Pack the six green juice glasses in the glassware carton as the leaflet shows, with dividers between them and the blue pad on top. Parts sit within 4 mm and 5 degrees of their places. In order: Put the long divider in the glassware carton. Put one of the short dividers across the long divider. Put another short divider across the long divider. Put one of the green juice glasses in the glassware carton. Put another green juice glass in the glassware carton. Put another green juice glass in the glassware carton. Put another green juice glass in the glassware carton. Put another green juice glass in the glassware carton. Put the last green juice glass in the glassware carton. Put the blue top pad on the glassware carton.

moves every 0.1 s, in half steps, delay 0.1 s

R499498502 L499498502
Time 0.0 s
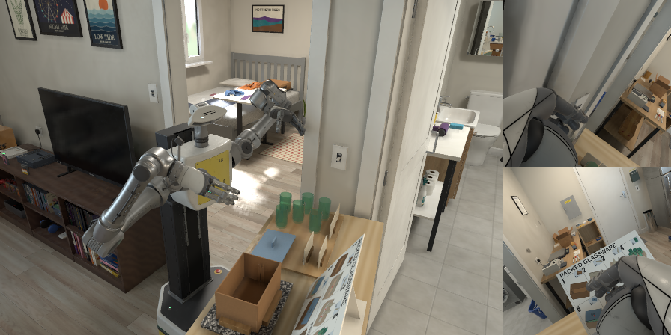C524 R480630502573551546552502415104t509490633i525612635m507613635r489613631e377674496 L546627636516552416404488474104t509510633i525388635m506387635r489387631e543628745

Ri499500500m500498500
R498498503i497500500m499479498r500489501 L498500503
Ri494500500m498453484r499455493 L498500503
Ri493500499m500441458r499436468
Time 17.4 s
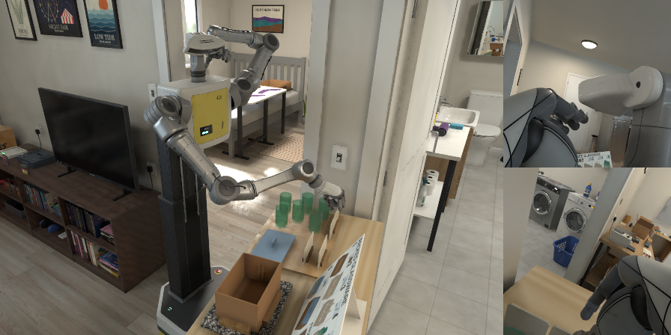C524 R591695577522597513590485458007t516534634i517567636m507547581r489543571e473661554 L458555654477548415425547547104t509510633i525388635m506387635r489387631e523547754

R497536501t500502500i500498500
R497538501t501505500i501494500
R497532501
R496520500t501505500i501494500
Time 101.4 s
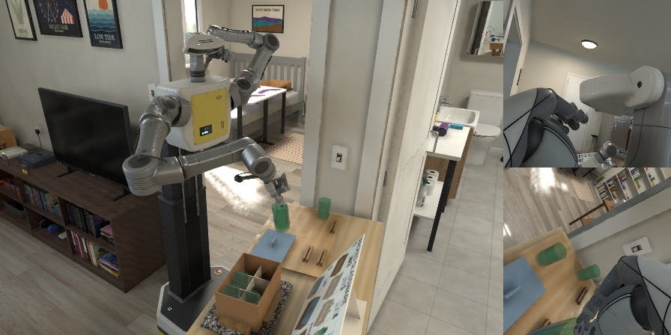C524 R527657523537592488527502596000t517543634i519555635m507548568r489546561e418613491 L458555654477548415425547547104t509510633i525388635m506387635r489387631e523548754

R464508403499506502500
R463510405498506499500
R461514404498506499500
R463516405e484494500
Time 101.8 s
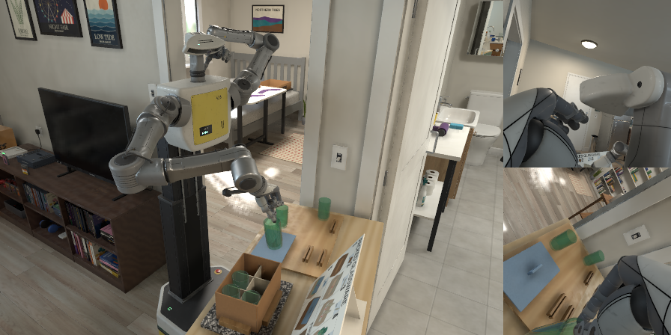C524 R518659499537592486532501595000t517543634i519555635m507548568r489546561e409611490 L458555653477548415425547547104t509510633i525388635m506387635r489387631e523548753

R465518406499504502500e494494499
R468520412499506502500e497500501
R475522432
R482518455497504501500
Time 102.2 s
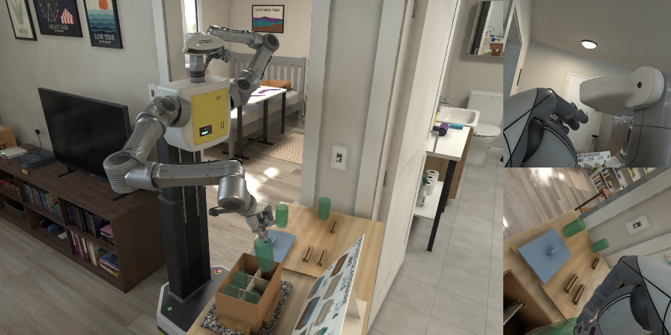C524 R511663480536592485535501594000t517543634i519555635m507548568r489546561e406611490 L458555653477548415425547547104t509510633i525388635m506387635r489387631e523548753

R490510481
hold
hold
hold
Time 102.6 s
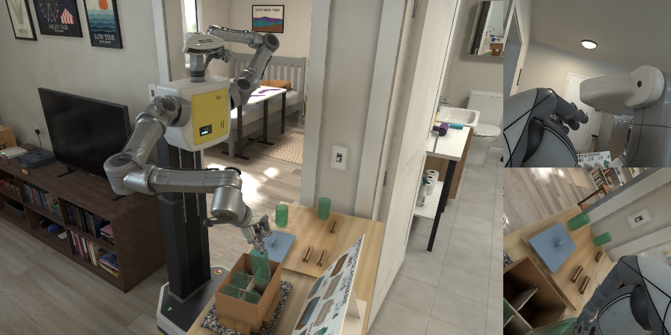C524 R508667471536592484537502593000t517543634i519555635m507548568r489546561e406612491 L458555653477548415425547547104t509510633i525388635m506387635r489387631e523547754

hold
hold
hold
R501496503
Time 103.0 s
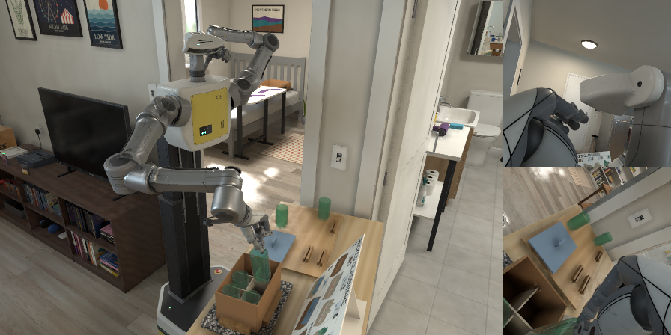C524 R508667471535592484537502593000t517543634i519555635m507548568r489546561e406612491 L458555653477548415425547547104t509510633i525388635m506387635r489387631e523547754

hold
R500496504
hold
hold
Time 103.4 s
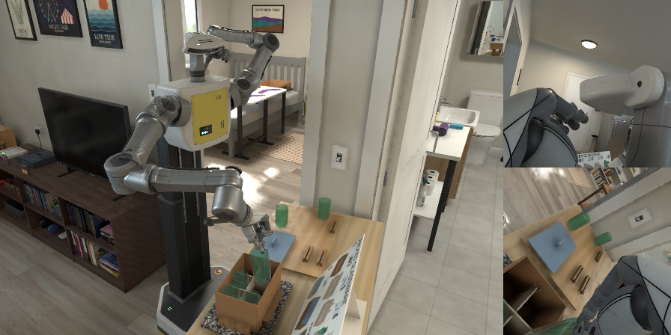C524 R509667472535592484537502593000t517543634i519555635m507548568r489546561e406612491 L458555653477548415425547547104t509510633i525388635m506387635r489387631e523547754

R503500502505500515500t506531485i505472485
R507506500510500527500
R508516502507500520500
R503528502
